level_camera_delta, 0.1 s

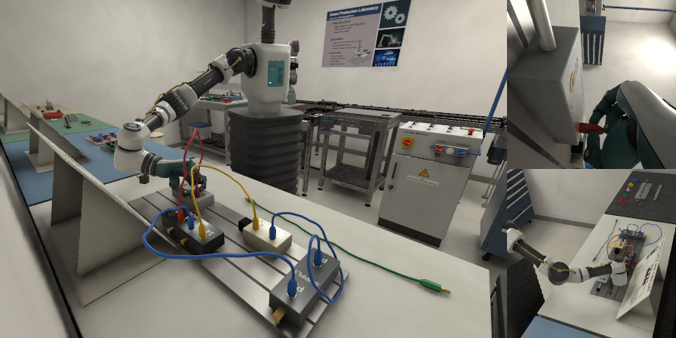R -158 325 601, 63 55 -54, 73 -19 66, 0, tips 13 36 106, 18 58 109, 6 44 66, -10 42 57, -22 41 52. Base. Camera 385, 0 38 92, 100 0 0

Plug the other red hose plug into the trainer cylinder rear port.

R498499500500500500513t504490501i499509498m500500505r500498508l501498508 B500500500
